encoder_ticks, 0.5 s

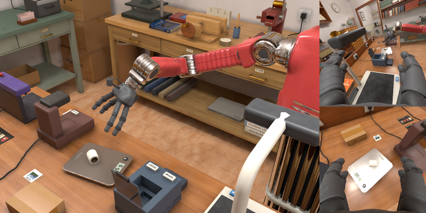R joints 1 63 18 108 -137 75 -57, 514 -615 191, 64 -31 -71, -43 -90 0, 126, tips 18 -75 147, 18 74 147, -18 74 147, -18 -74 147. L joints 35 36 -10 139 -100 60 -109, 418 66 395, 40 -91 -12, -88 -35 -31, 126, tips 18 74 147, 18 -74 147, -18 -74 147, -18 74 147. Torso joints 466. Camera 1110 111 835, -66 -52 -54, -62 78 -1
2061,2769,2255,3281,490,2900,1401,126,18,-75,147,18,74,147,-18,74,147,-18,-74,147,2441,2461,1935,3634,915,2733,808,126,18,74,147,18,-74,147,-18,-74,147,-18,74,147,466

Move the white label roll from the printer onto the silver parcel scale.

2050,2777,2284,3303,506,2927,1404,126,18,-74,147,18,74,147,-18,74,147,-18,-73,147,2442,2462,1935,3635,915,2733,809,126,18,74,147,18,-74,147,-18,-74,147,-18,74,147,466
